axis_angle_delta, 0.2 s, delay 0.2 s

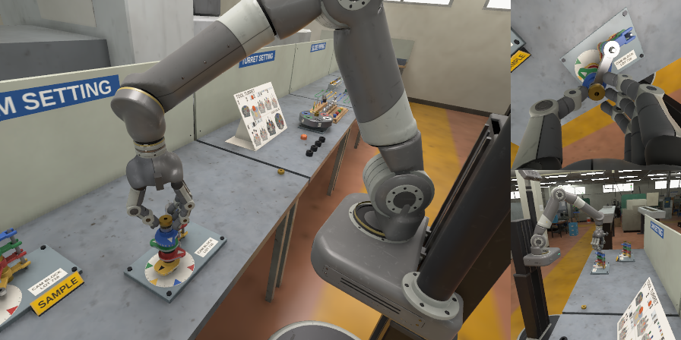R 480 291 1040, -4 -6 -100, -50 -86 7, 28, tips 0 -25 176, 30 20 177, 0 26 178, -30 21 177. Base. Camera 37 608 1482, 47 -73 -50, -81 -58 9

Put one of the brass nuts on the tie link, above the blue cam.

position: 0.0 -0.2 -0.2; rotation: 0.15 -0.06 0.99 15.9; gripper: 3.7; thumb: 0.0 -0.5 0.0; index: 0.0 0.5 0.0; middle: 0.0 0.5 0.0; ring: 0.0 0.5 0.0
